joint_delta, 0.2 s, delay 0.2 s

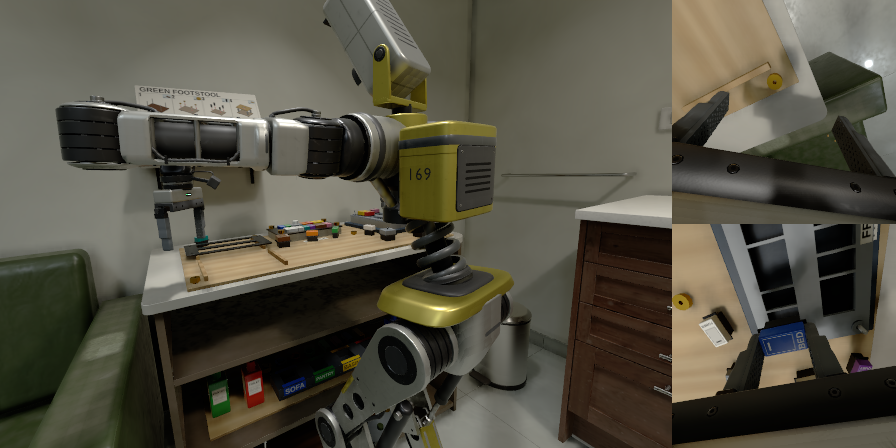R joints 84 70 -79 86 -92 95 23, 453 -433 923, 0 0 -100, -11 -99 0, 43. L joints 102 74 -100 107 -86 90 -107, 403 364 927, 0 0 -100, -65 76 0, 110. Torso joints 360. Base. Camera -375 527 1075, 76 -62 -18, -64 -77 -4

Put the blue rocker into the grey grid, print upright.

R474499492497493467498490 B500500500
